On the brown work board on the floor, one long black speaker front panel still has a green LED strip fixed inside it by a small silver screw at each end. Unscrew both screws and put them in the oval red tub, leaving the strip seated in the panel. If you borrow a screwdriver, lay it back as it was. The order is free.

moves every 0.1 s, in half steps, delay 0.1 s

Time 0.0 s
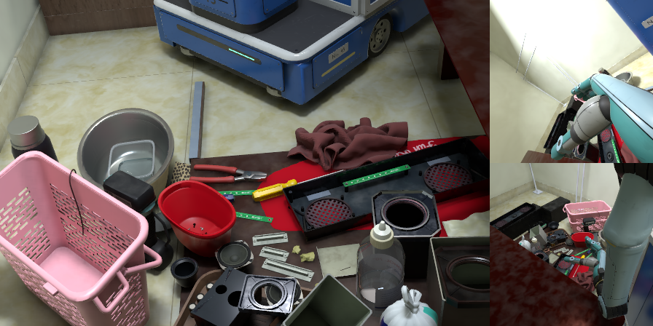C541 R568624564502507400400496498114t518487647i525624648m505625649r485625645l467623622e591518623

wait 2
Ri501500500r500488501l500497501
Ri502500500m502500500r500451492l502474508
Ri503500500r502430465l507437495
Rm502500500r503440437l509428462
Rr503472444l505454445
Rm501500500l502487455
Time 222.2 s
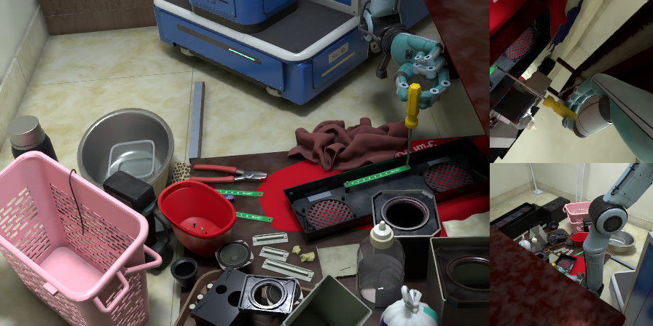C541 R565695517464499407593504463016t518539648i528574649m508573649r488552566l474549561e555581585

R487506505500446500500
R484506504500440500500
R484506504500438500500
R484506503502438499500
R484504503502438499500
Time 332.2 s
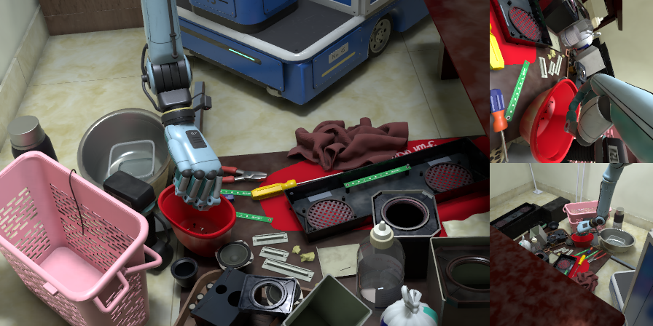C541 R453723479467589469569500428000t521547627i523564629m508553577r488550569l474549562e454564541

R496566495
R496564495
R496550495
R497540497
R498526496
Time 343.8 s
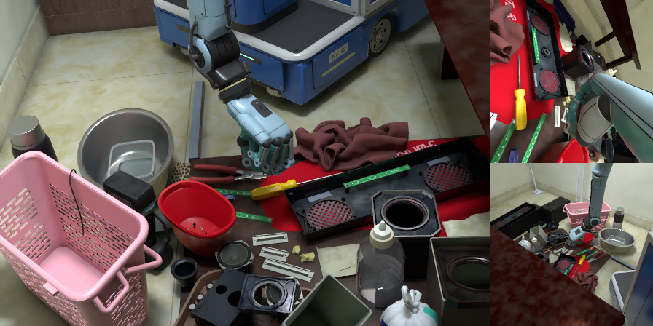C541 R486716490480594473587505450000t521546627i523563629m508553577r488550569l474548562e472552536

R392500465483536507500
R395508466485532506500
R399518466487528505500
R406534468489520505500
R416546470493512503500
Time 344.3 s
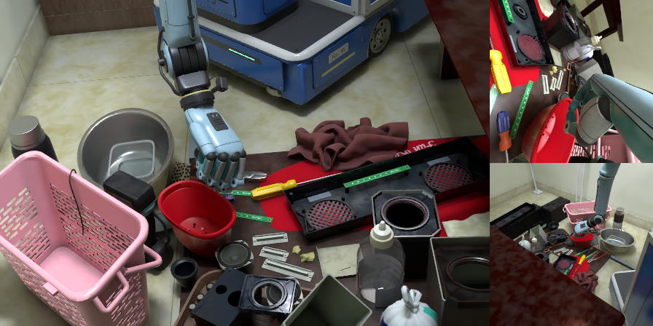C541 R462717483469590470572501431000t521546627i523563629m508553577r488550569l474548562e460556539

R444538480
R474520489
hold
R499500498
hold
R500504500
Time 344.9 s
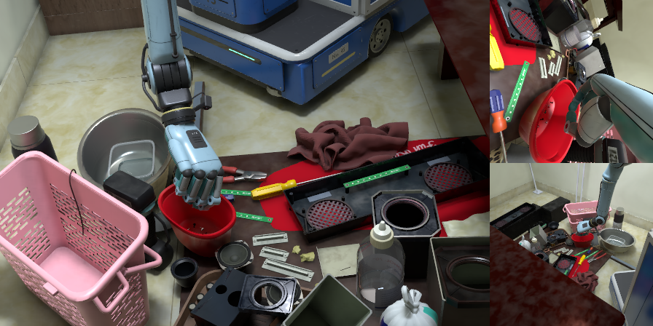C541 R453723479467589469569500428000t521546627i523563629m508553577r488550569l474548562e454564541

R499528498
R496552495
R496566495
R495562493498502501500
R496552495
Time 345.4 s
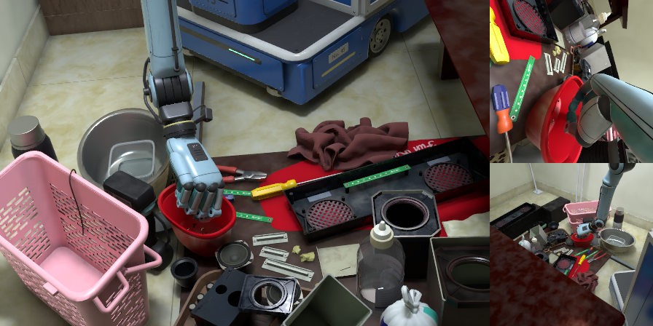C541 R452731478467589469569500428000t521546627i523563629m508553577r488550569l474548562e454571542

R497542497
R497528497
R497518499t501502500i500498499l500501500
R500510500t500501500i500499500
Rt500499500i500501500l500499500
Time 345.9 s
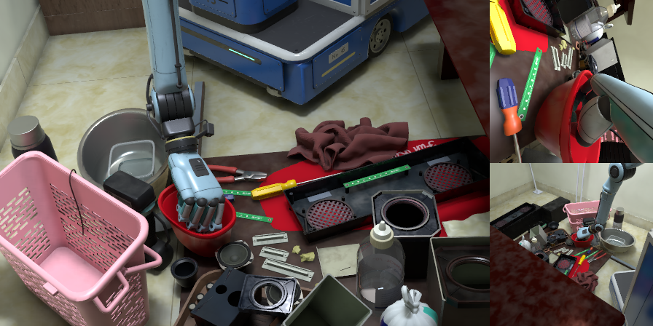C541 R451739478467589469569500427000t521546627i523563630m508553577r488550569l474548562e454581544

Rl500499500
Rt500498500i500501500
Rt500497500i500504500m500500502r500499502l501500502
Rt500494500i499508500m500499506l501498503
Rm500500507r500497504l501499506
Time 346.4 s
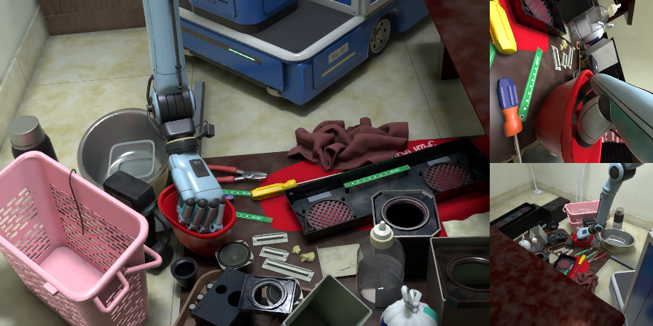C541 R452739478467589469569500427000t521544627i523566630m508553578r489549570l474547563e454582544

Rm499500507r500497504
Rm499500506r500498504
Rl500500502
Rt500500501i499500500r500500502l500500502
hold
Rr500501502l501500502
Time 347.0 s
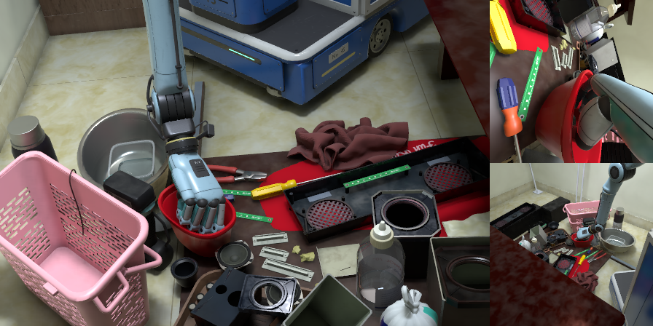C541 R452739478467589469569500427005t521539628i521572630m507552588r489546576l474546570e454582544

Rm500500501
hold
Rr499501501
hold
R500492500r500501501
R502460504
R504422505
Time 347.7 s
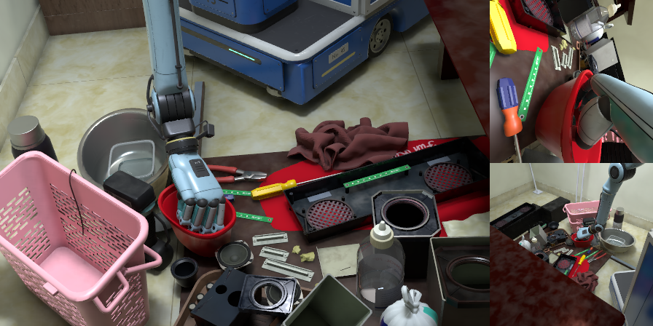C541 R452739478467589469569500427005t521539628i521572630m507551588r488548578l475546571e454582544

R507396506499500498500
R510392509498500496500t500498500i500502500
R511396511494504490500t500495500i500505500
R514404512489508483500t499492500i499508500
R514422512484512477500t499490501i498510500
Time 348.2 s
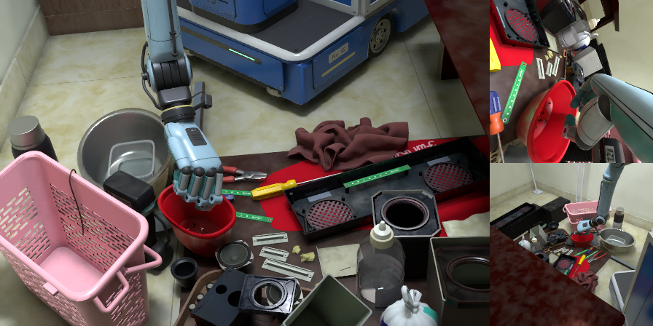C541 R453719479469589467568497427007t521538628i521574630m507552588r489548578l475546571e454561541

R514440512480514474500t499489500i498511499
R514454513477514471500t498489504i498511504
R515458511475514471500t496489509i498511510
R515462511477514471500t497489514i499509514
R514462507478514473500t500491514i500507514
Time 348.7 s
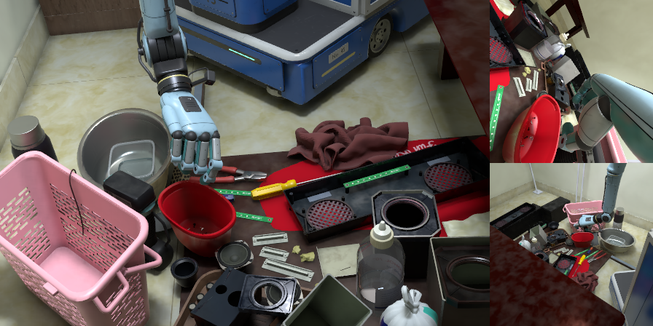C541 R457705481482588456558474423032t518521633i518592634m507552589r489548578l475546571e451554543

R513462510478514473500t502491510i500509510
R514462512475514471500t503494505i500507505
R514462512474514470500
R516462513474514470500t501498501
R515462511474516470500t500498500
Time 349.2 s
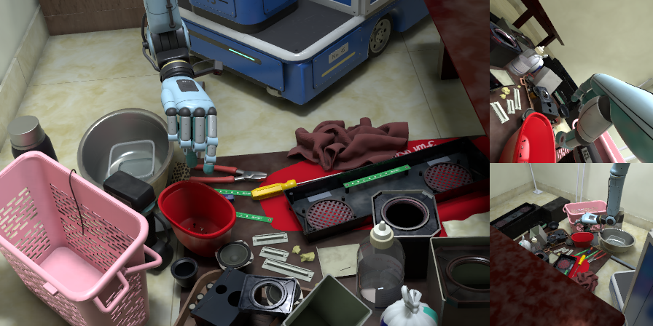C541 R461696483495582443541450424051t519509648i518604649m507552589r489548578l475546571e450555546

R518462512475516471500t498498500
R515464511475514471500
R515466509476514473500t499500500
R515466511476514473500
R517466510476514473500
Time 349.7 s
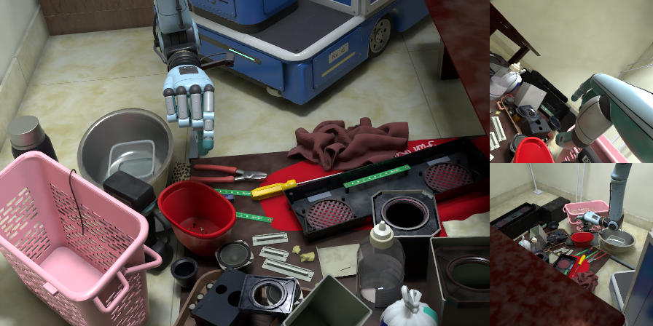C541 R464687484504570429520430431054t518507648i518604649m507552589r489548578l475546571e452559547

R511474506483510481500
R506488504
hold
hold
hold
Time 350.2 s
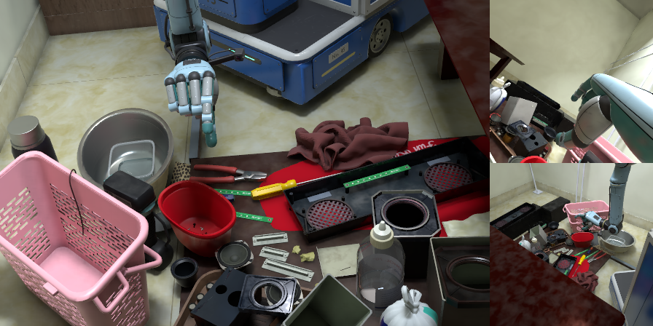C541 R467682485508562422506422438053t518507648i518604649m507552589r489548578l475546571e456562548

hold
hold
hold
hold
hold
